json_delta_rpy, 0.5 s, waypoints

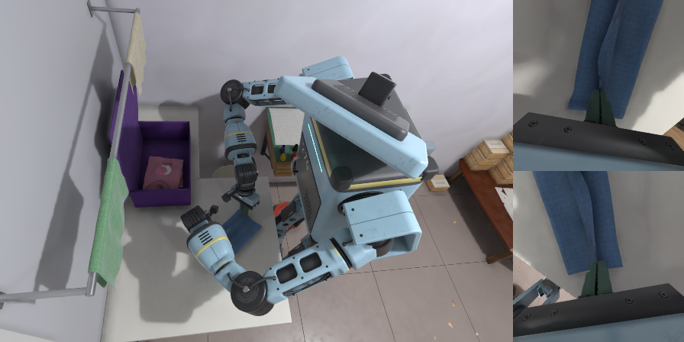R 255 -30 35, -5 28 -96, 66 -71 -24, 2. L 385 94 36, -28 7 -96, -67 70 24, 1. Base. Camera 419 498 1139, -18 -54 -82, -98 12 13

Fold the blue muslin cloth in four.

{"right": {"position": {"x": 5.7, "y": -7.2, "z": -7.0}, "rotation": {"roll": 0.7, "pitch": 0.7, "yaw": 0.0}, "grip": 0.00}, "left": {"position": {"x": 5.9, "y": -6.7, "z": -7.2}, "rotation": {"roll": 0.8, "pitch": 0.3, "yaw": 0.0}, "grip": 0.00}, "base": {"forward": 0.1, "left": -0.1, "turn_left": 0.0}}
